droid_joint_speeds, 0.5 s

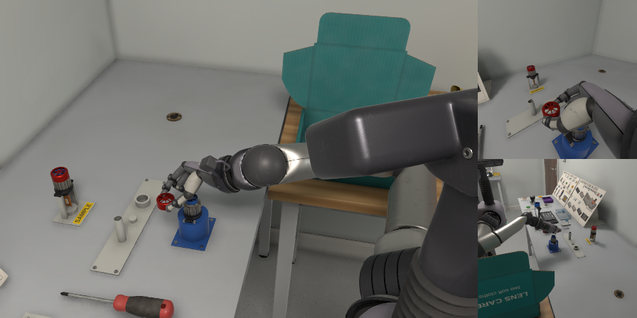R joints 140 85 56 135 -122 -57 118, 488 -192 110, 50 59 -64, 76 -65 0, 16, tips 13 19 104, 12 59 105, 6 38 53, -8 36 47. Torso joints 589. Base. Camera 103 297 658, 36 -72 -60, -89 -45 1

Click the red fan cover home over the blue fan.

[0.04, 0.35, 0.05, -0.05, 0.32, 0.03, -0.65, 0.98, 0.000, 0.000, 0.000, 0.000, 0.000, 0.000, 0.000, 0.000, 0.000, 0.000, 0.000, 0.000, 0.000, 0.000, 0.000, 0.000]
